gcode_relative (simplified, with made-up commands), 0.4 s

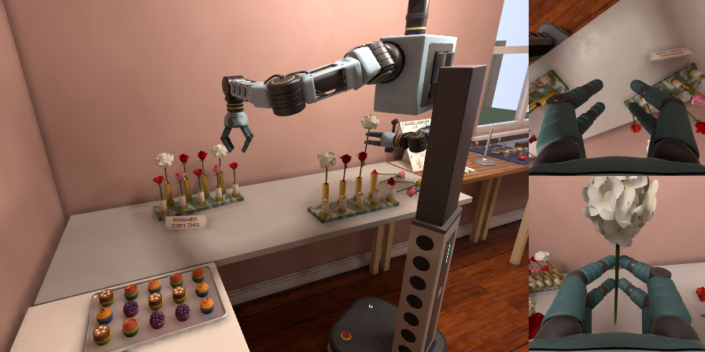R 264 -194 1087, 98 -15 -11, -17 -94 -29, 1, tips 19 -8 131, 19 9 131, -19 8 131, -19 -9 131. L 491 398 1135, 0 0 -100, 81 59 0, 35, tips 18 25 131, 19 -26 131, -19 -25 131, -19 26 131. Base. Camera -356 1134 1442, 65 -67 -35, -72 -69 -3

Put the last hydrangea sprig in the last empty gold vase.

T1 G91 G1 X-44.3 Y16.9 Z-3.5 A-12.0 B-2.3 C6.4 S0.0
